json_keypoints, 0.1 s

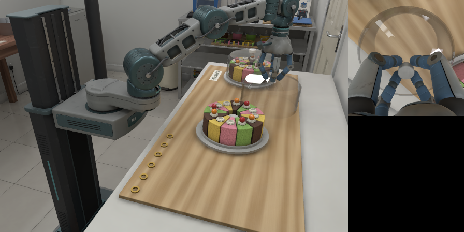R 627 307 143, 0 0 -100, -10 99 0, 28, tips 0 -23 158, 24 0 158, 0 24 158, -24 0 158. Base. Camera 622 -848 574, -29 82 -49, 94 33 0
{"arm": {"points": [626.7, 307.2, 262.9, 629.3, 283.2, 142.9, 624.3, 331.3, 142.9], "thumb": [0.0, -23.2, 158.4], "index": [23.8, 0.0, 158.2], "middle": [0.0, 24.1, 158.2], "ring": [-24.0, 0.0, 157.9]}, "base": [0.0, 0.0, 0.000]}

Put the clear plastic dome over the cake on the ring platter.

{"arm": {"points": [626.7, 307.4, 262.8, 628.5, 291.3, 142.8, 625.2, 323.4, 142.8], "thumb": [0.0, -16.1, 155.8], "index": [16.0, 0.0, 155.3], "middle": [0.0, 16.3, 155.2], "ring": [-18.0, 0.0, 155.4]}}
